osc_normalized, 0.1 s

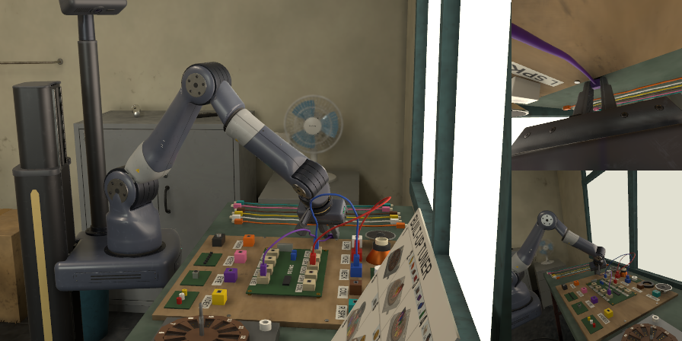R 571 -120 798, 31 56 -77, -90 42 -6, 15. Base. Camera 334 -1702 1317, 3 98 -22, 100 -4 -2

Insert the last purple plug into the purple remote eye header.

[0.001, -0.005, 0.032, 0.000, 0.000, 0.000, 1.00, 0.000, 0.000, 0.000]
